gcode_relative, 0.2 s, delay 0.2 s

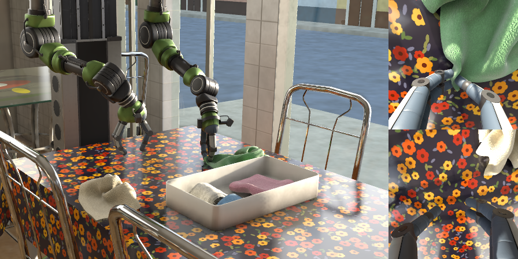R 379 -72 868, 0 0 -100, -15 -99 0, 45, tips 0 -32 145, 12 31 146, -12 30 146. L 405 204 801, 0 0 -100, 95 -33 0, 0, tips 0 11 145, 12 -6 146, -12 -6 147. Base. Camera 1882 -880 1391, -79 55 -26, 57 82 2

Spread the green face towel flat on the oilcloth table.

T1 G91 G1 X2.0 Y7.7 Z0.4 A0.3 B-0.1 C4.8 S45.9
T2 G91 G1 X-13.2 Y5.0 Z2.1 A-0.4 B0.2 C-7.0 S0.0
